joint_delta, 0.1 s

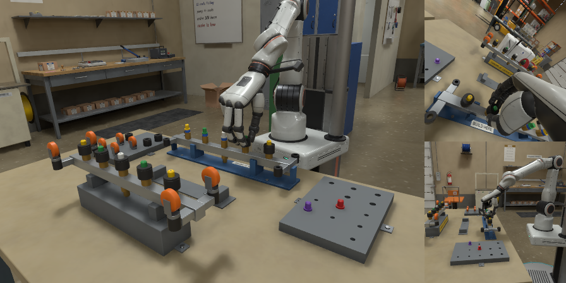R joints -29 -12 126 -38 41 33, 505 198 110, 0 0 -100, 100 5 0, 22, tips 22 43 176, 34 87 177, 8 86 178, -14 61 80, -31 59 72. Torso joints 403. Base. Camera 1085 815 402, -56 -76 -33, -79 61 -5

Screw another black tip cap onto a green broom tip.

R452527476364611701485t501514496i499494498m500492497r500500500l501500501 B500500500
